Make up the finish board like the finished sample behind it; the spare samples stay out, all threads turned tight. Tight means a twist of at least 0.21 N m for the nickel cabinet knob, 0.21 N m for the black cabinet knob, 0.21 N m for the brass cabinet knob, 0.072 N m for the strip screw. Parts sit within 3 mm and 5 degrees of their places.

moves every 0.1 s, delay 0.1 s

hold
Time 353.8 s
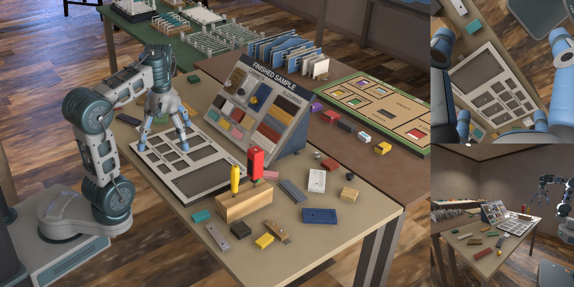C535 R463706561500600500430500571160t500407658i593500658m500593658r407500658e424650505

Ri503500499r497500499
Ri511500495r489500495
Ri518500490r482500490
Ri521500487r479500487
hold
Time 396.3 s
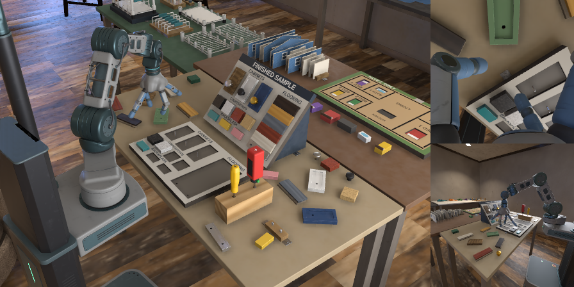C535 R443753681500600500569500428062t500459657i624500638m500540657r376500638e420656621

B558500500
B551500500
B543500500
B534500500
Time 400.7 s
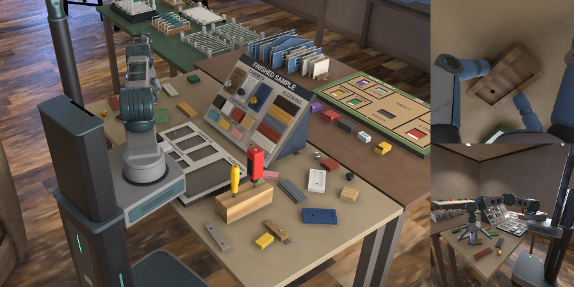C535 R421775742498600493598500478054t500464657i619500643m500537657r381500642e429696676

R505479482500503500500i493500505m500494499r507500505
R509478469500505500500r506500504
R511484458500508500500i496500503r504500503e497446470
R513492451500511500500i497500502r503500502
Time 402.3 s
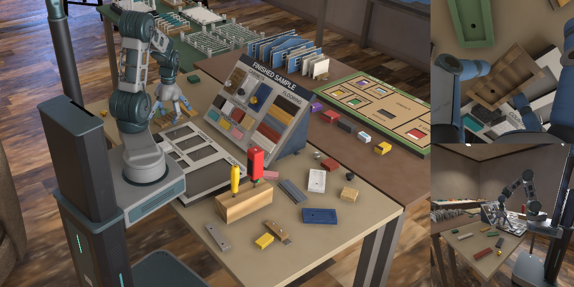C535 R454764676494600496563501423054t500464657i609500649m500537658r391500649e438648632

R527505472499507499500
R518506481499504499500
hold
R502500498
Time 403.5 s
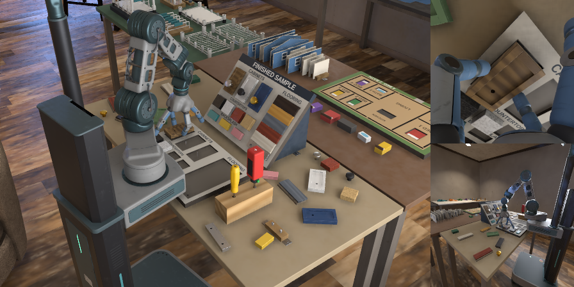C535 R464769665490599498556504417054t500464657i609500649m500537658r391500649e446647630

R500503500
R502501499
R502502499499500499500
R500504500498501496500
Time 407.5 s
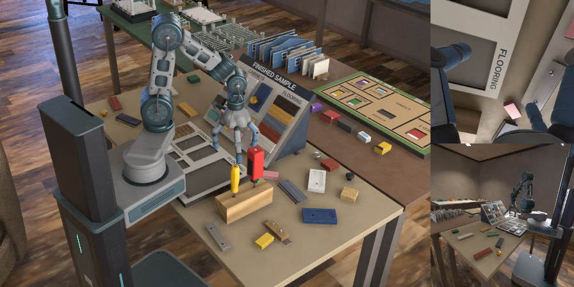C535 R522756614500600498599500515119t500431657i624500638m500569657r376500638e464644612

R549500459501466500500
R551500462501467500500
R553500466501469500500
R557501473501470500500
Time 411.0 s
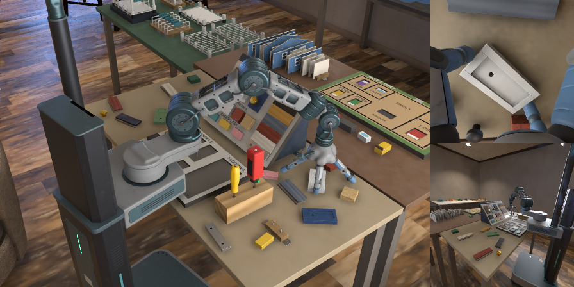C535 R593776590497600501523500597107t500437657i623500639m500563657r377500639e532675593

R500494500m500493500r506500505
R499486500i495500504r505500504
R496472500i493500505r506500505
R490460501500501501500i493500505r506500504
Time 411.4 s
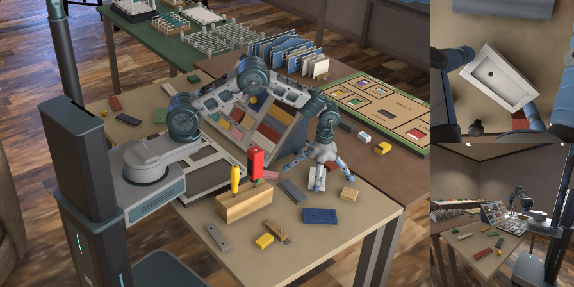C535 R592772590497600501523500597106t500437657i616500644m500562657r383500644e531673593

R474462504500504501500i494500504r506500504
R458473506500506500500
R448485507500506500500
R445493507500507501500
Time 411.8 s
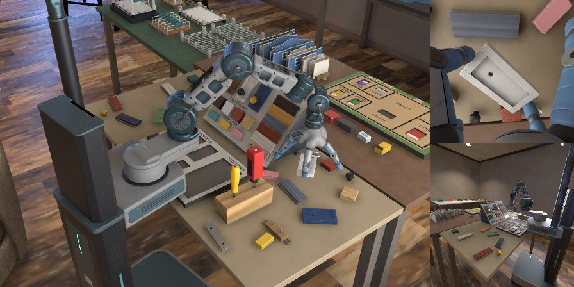C535 R579758592498600501528500596106t500437657i610500649m500562657r389500648e519662595

R445498507500508501500
R444499507500509501500
R443500508500509501500
R444500508500510501500
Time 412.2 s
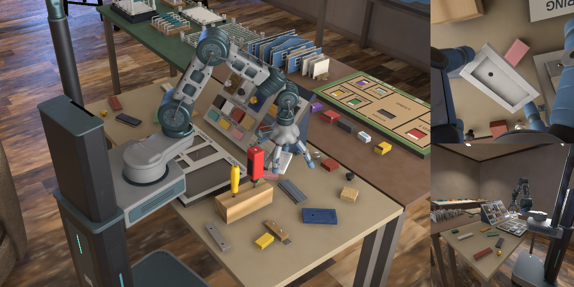C535 R556757595498600502540499592106t500437657i610500649m500562657r390500648e500651599

R445500510500510501500
R446500513500510501500
R448500518500511501500
R449500522499511501500
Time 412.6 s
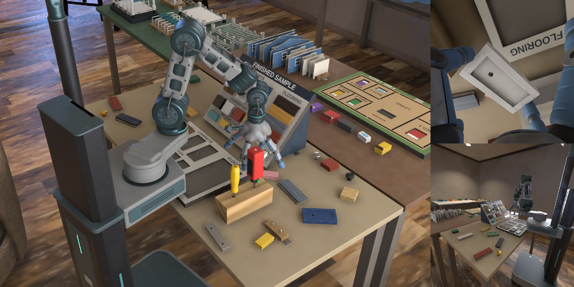C535 R532757599498600502553499585106t500437657i610500649m500562657r390500648e481645604

R452499527499510501500e455497517
R455499532500510501500e456499517
R457500536500510501500e459500514
R459500537500510501500e461501510
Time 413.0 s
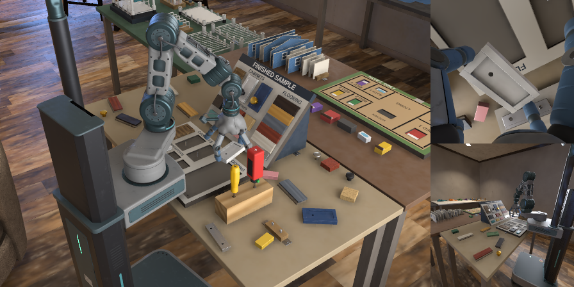C535 R512757612499600502566500575106t500437657i610500649m500562657r390500648e461644610

R461500539500509501500e463501507
R461499540500508500500e466501504
R461500540500508500500e469500502
R461501540501508501500
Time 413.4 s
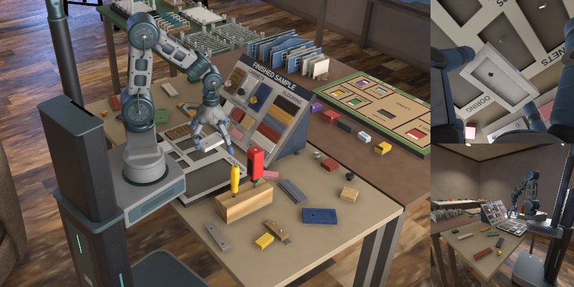C535 R495757628499600502576500565106t500437657i610500649m500562657r390500648e445644613

R461503540501507501500
R463507538500506500500
R472518528500504500500
R484525517e507508513
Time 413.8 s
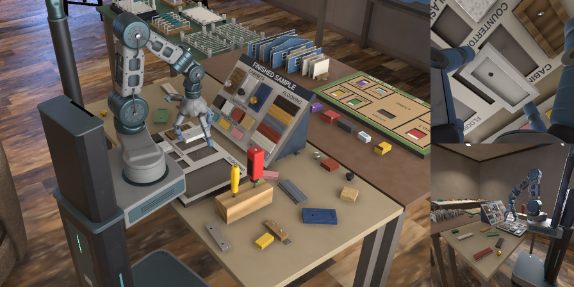C535 R479759645499600502582500557106t500437657i610500649m500562657r390500648e436644615

R493518508501501501500
hold
hold
hold
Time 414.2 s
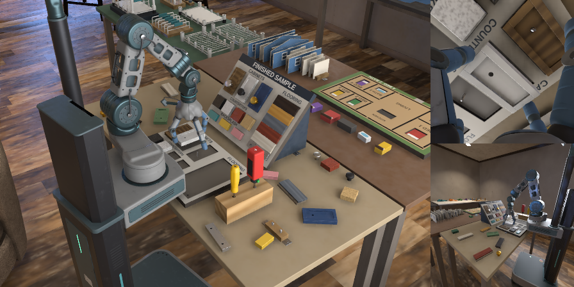C535 R476765648498600502583500556106t500437657i610500649m500562657r390500648e438646618

hold
hold
R501506500
R502511500501499502500
R501510500502499504500
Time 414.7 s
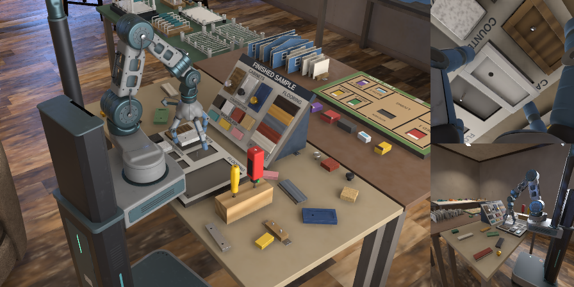C535 R476766648498600502583500556106t500437657i610500649m500562657r390500648e439646619

R501507500502500504500
R500505499
R500504499501500501500
R501502499
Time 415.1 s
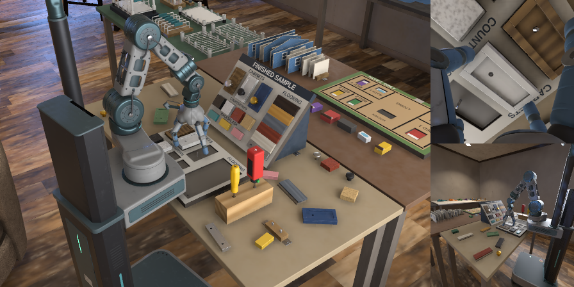C535 R476770648493600504582503557106t500437657i610500649m500562657r390500648e444648620

R503501499500500500500
R502502500498500497500
R499504501497500494500
R498503501498500495500
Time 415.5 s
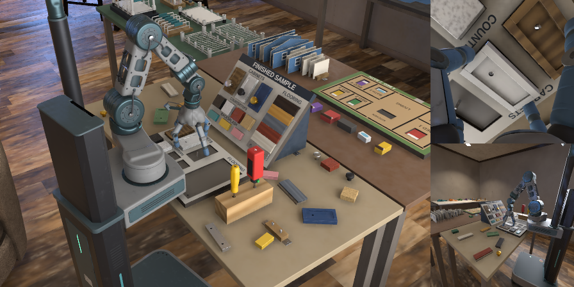C535 R477771647494600504582503557106t500437657i610500649m500562657r390500648e445648621

R499501501499500498500
hold
hold
Rt500503500m500496500r501500501
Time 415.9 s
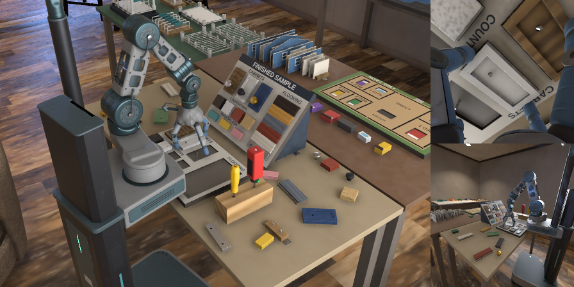C535 R476772648499600502582500557106t500437657i610500649m500562657r390500648e443648622

Rt500501500m500498500
Rt500499500m500501500r499500500
Rt500497500m500503500r499500499
Rt500497500m500504500
Rt500497500m500503500
hold
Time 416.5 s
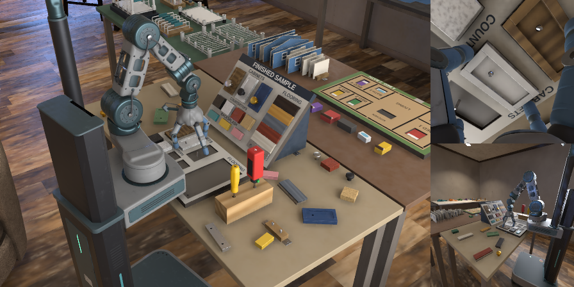C535 R476772648499600502582500557111t500434657i610500649m500564657r389500648e443648622

hold
Rt500499500m500501500
hold
R500499499
R500494499m500501500
R500488500t500501500i505500496r495500497
R500481500i510500493r492500494
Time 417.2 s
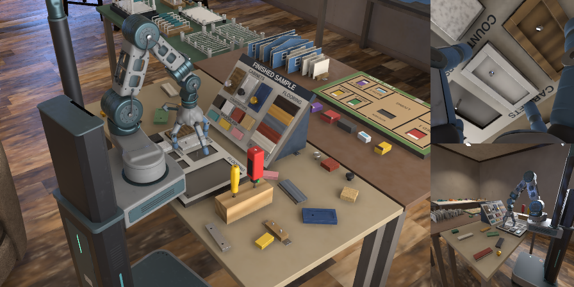C535 R476771648499600502582500557115t500432657i610500649m500566657r389500648e442648621

R500479500i511500492r491500494
R500486500i509500493r492500493
R500495500i506500495r494500495
hold
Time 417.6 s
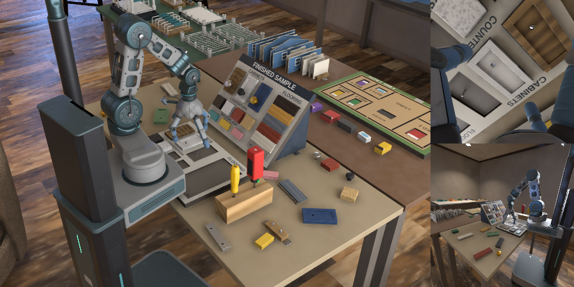C535 R476763648499600502582500557114t500433657i620500642m500566657r380500642e437646617

Rr498500498
R503500498t500506500i501500499m500494500
R514498490t500512500i501500499m500488500
R528496481t500512500m500488500
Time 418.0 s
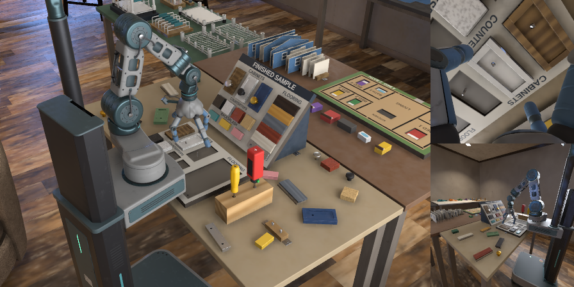C535 R477763647499600502582500557109t500436657i623500639m500564657r376500639e437646617

R542494472t500512500m500488500
R550493465t500512500m500488500
R553494462t500507500m500492500
R552495461i499500501m500494499r501500501
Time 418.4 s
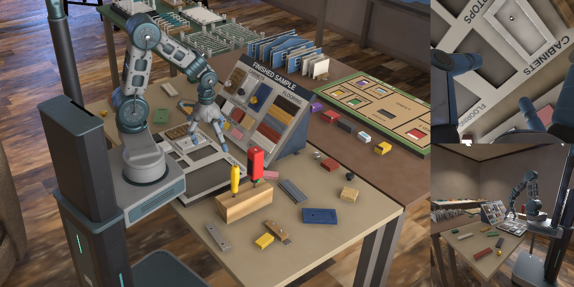C535 R496760634499600502582500557079t500452657i624500638m500549658r376500638e445645616

R552495461t500504500i501500500m500496500r499500500
R552496461t500504499i499500501m500495499r501500501
R552497461t500509498i494500505m500488498r504500504e538508490
R552497461t500502500i499500500m500497500r501500500e540510489
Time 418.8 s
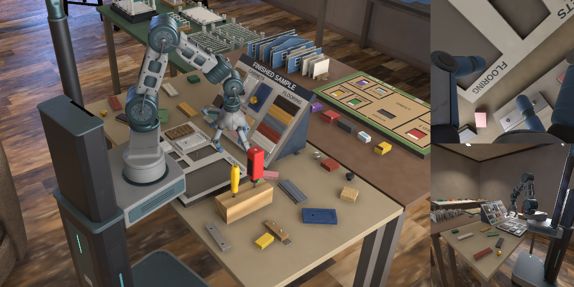C535 R518759618498600502582500557068t500456657i624500638m500544657r376500639e461647614

R551496461t500506499i497500502m500491498r502500501e541510487
R552497461t500497501i504500497m500504501r497500498e541511486
R552498461500496499500i502500499m500504501e541514484
R551498461500491499500i503500498
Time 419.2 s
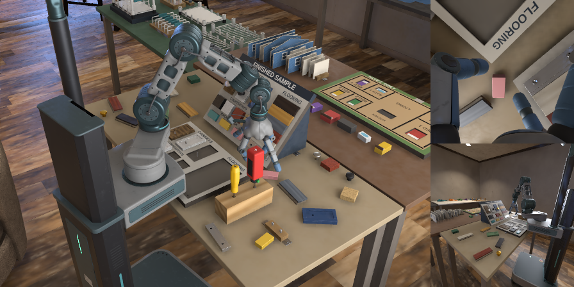C535 R540757601498600502582500557060t500460657i622500639m500538656r377500639e479652608

R550498459499483499500
R550499457499475499500
R547501456500470499500
R544504453500467498500
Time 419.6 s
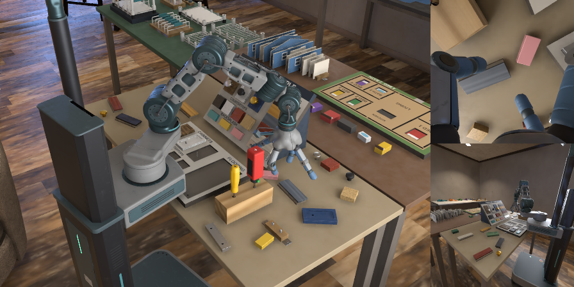C535 R562756583498600501562500579066t500457657i624500638m500542657r376500638e498658600

R539508450499467498500
R535511447499469498500
R532515446500475499500e532526466
R529518447500481499500e530526465
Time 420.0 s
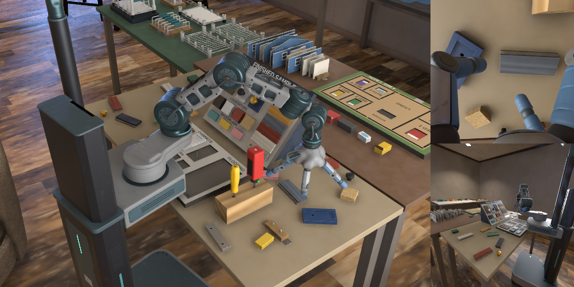C535 R578760562499600500520500598066t500457657i624500638m500542657r376500638e515666587

R523520457500490499500e524523470
R516520469
R508513484499500499500
hold
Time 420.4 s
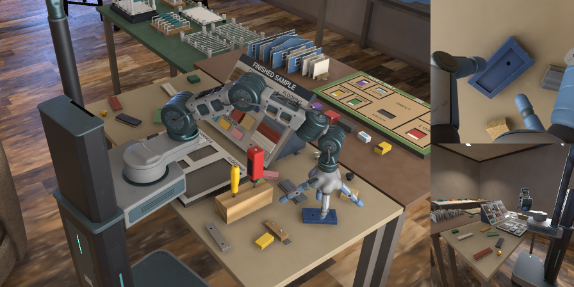C535 R587768545499600501507499600066t500457657i624500638m500542657r376500638e526677573

hold
R499500501500500499500
R500500500
hold
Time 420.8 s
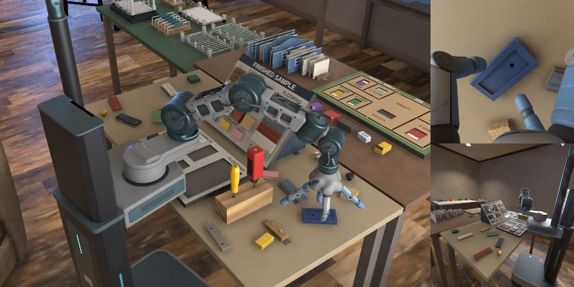C535 R587769545500600500507500600066t500457657i624500638m500542657r376500638e527677573

hold
hold
R500506500
R500512500
R500514500
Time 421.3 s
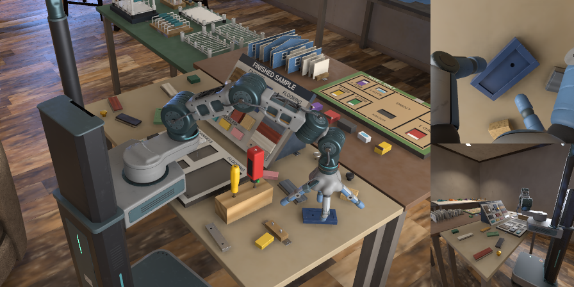C535 R587769545500600500507500600066t500457657i624500638m500542657r376500638e527678573

R500512500
R500510500
R500507500
hold
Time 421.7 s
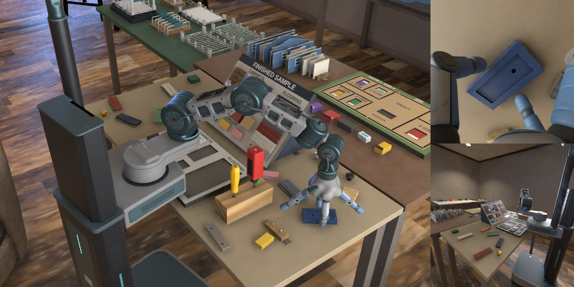C535 R588775545500600500507500600066t500457657i624500638m500542657r376500638e528680572

hold
hold
Rt500511500m500490500
Rt500502500i499500501m500496500r501500501
Rt500503500i499500500m500497500r501500500
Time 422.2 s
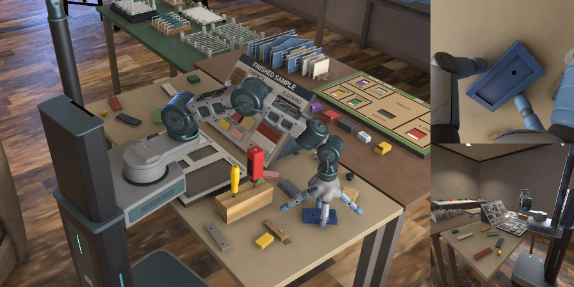C535 R588776544500600500507500600058t500462657i624500638m500539657r376500638e528680572

Rt500501500m500499500
Rt500505499i497500502m500494498r503500502
Ri496500504r504500504
R500497500i497500503r503500503
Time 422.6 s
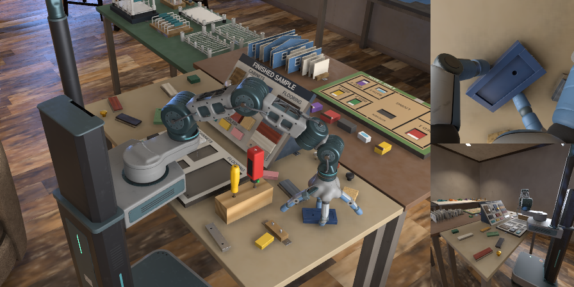C535 R588776544500600500507500600055t500463657i622500639m500537657r378500639e528680572

R500492500i495500504m500495499r505500504
R498484506i493500505r507500505
R495476518i493500505r507500505
R491475532i495500504r505500504
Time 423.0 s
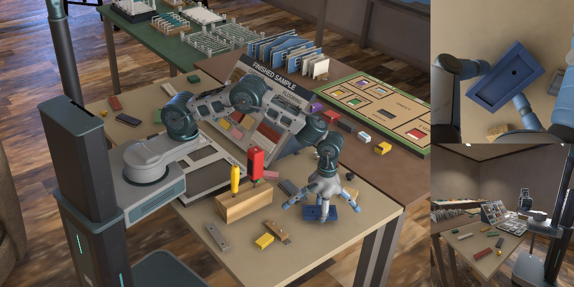C535 R587771546500600500507500600055t500463657i616500644m500537657r384500644e527678573

R488481543i496500503r504500503
R485487548i496500503r504500503
R482489549
R478490547
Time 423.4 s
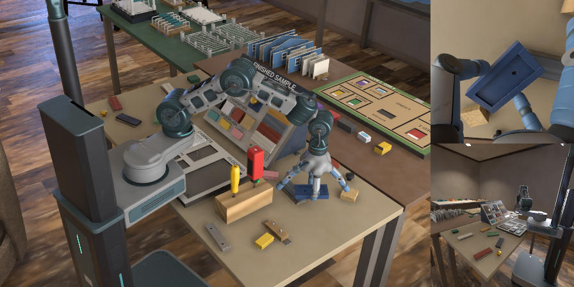C535 R581763565501600500507500600055t500463657i611500648m500537657r389500648e520670584

R473490544e472485528
R468490540e468486526
R464490538
R461491535
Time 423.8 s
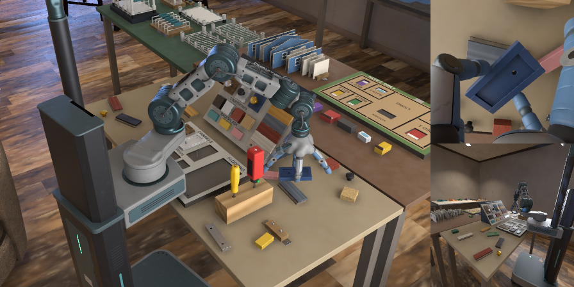C535 R569759583501600500507500600055t500463657i610500649m500537657r390500649e507663596

R459491532500499501500
R457492530500496501500
R456494528500492501500
R455497526500489501500
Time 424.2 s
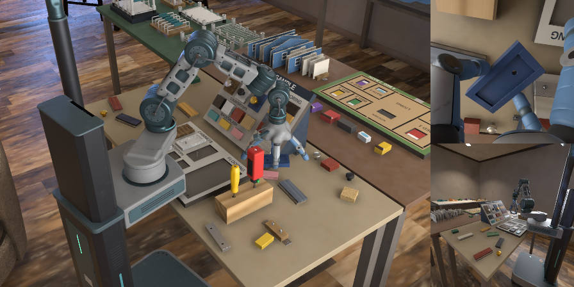C535 R551756597501600500503500600055t500463657i610500649m500537657r391500649e491656605

R453499525500487501500
R453502524500486501500
R453504524500484501500
R453505524500484501500
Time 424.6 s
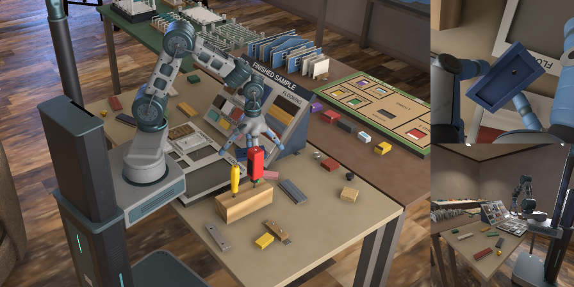C535 R531756607500600500483500599055t500463657i610500649m500537657r391500649e474650610

R454505525500484501500
R454506526500484501500
R455507526500484500500
R454508526500485500500
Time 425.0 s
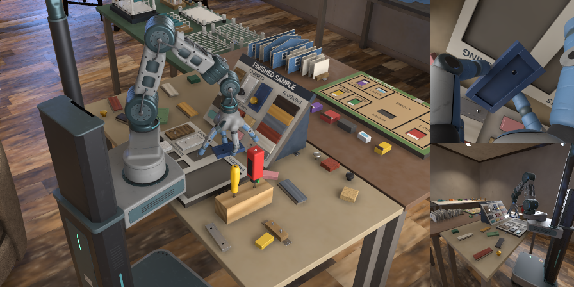C535 R511759618500600500460500592055t500463657i610500649m500537657r391500649e459646613

R454509526500487501500
R459510523500490501500
R467513519500494501500
R478512513
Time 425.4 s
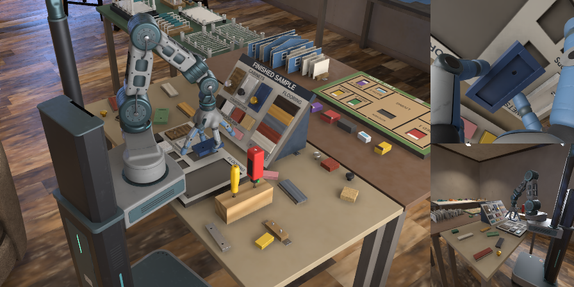C535 R493763628500600500445500583055t500463657i610500649m500537657r391500649e446645614

R490506506
R498501501501500500500
hold
hold
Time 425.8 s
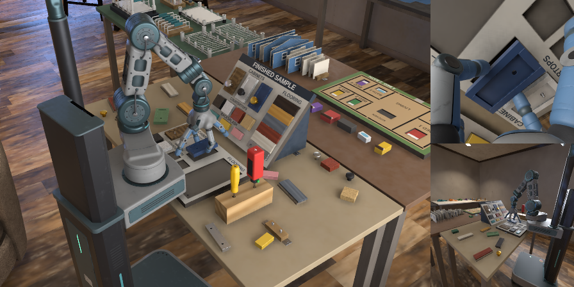C535 R489765630500600500444500583055t500463657i610500649m500537657r391500649e445645615

R501505500498500503500
R501511500496500504500
R502511501495500503500
R501507501495500500500e504505507
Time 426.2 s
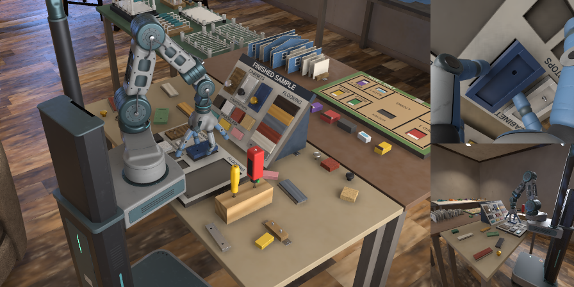C535 R489769630496600496444501583055t500463657i610500649m500537657r391500649e449646617

R499504500
R499503500499500500500
R501502501
R501501502
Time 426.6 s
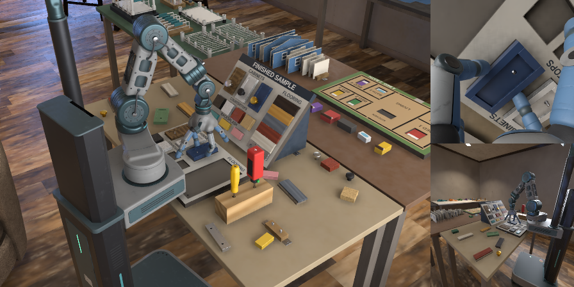C535 R489770630496600493444504583055t500463657i610500649m500537657r391500649e451648619

R500502501503500500500
R500504499505500500500
R500503499504500500500
R500501499
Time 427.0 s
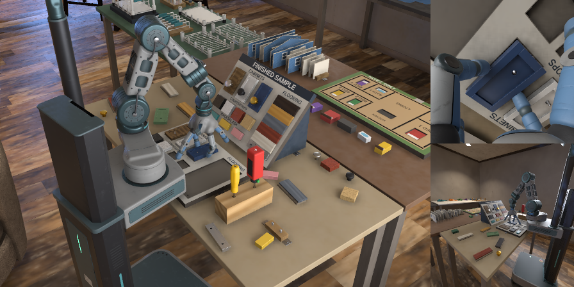C535 R489771631496600497444500583055t500463657i610500649m500537657r391500649e452648618

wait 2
Rt500502500m500498500
Rt500499500m500499500
Rt500498500m500502500
Rt500497500m500502500
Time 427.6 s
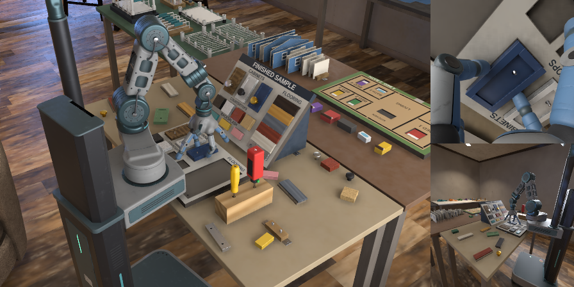C535 R489771631496600498444500583055t500463657i610500649m500537657r391500649e452648618

hold
Rm500502500
Rm500502500
hold
R500497500m500502500
R500491500
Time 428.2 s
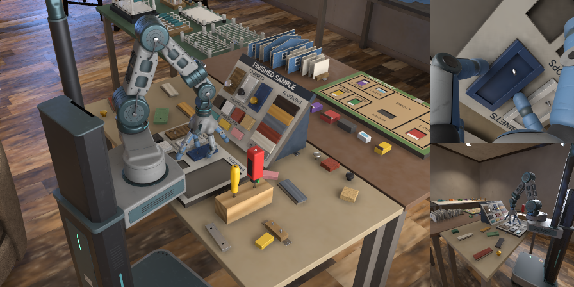C535 R489771631496600497444500583058t500461657i610500649m500539657r391500649e452648618

R500484500i505500496r495500496
R500479500i510500493r490500493
R500482500t500499500i511500492r489500492
R500491500i509500493r491500493
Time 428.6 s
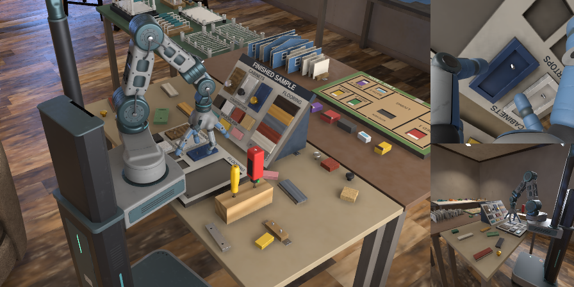C535 R489765631496600498444500583061t500460657i613500647m500540657r387500647e446646616

R500498500500500500500i506500495r494500495
hold
hold
R489501509500499500500t500487500m500513500
